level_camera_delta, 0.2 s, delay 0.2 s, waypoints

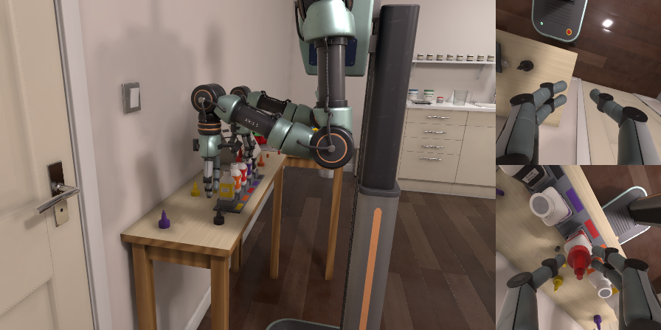R -22 368 1360, 0 100 0, 71 0 -70, 38, tips 0 -28 145, 12 28 147, -12 27 146. L -92 330 891, 0 100 0, -2 0 -100, 34, tips 0 26 145, 12 -25 146, -12 -25 146. Base. Camera 513, 1 28 96, 100 -2 0

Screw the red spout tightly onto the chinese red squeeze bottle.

R500500500500505500490t500505500i500492500m500495500 L500500500500500501501t500501500i500500500m500500500 B500500500
